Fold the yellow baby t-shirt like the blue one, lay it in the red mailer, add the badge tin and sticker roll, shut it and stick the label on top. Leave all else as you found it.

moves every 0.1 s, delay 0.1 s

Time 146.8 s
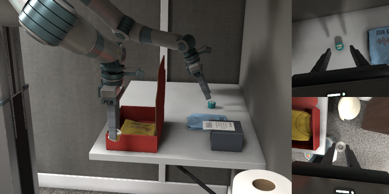C519 R474629525500600500486500401035e446525454 L573644663542591494486500401069e472570711

hold
hold
L500503501
L501506501
L502510501
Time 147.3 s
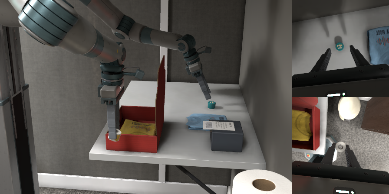C519 R474629525500600500486500401035e446525454 L573644663542591494486500401069e472571711

L503512501
L504514500
L504515500
L504514500
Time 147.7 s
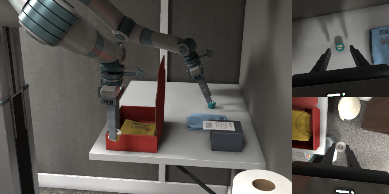C519 R474629525500600500486500401035e446525454 L574648663542591494486500401069e473572709

L504513501
L503512501
L503510500
hold
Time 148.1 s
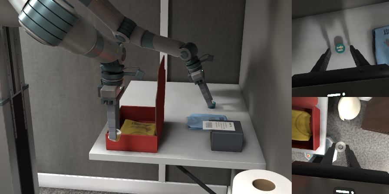C519 R474629525500600500486500401035e446525454 L576653663542591494486500401069e474573706

hold
hold
hold
hold
L499499500500500500496
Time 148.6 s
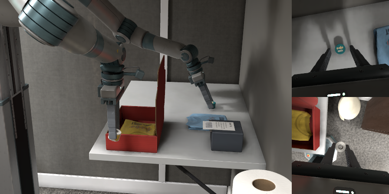C519 R474629525500600500486500401035e446525454 L577655663542591494486500401069e474573705

hold
L499499500500500500496
hold
L499499501500500500496
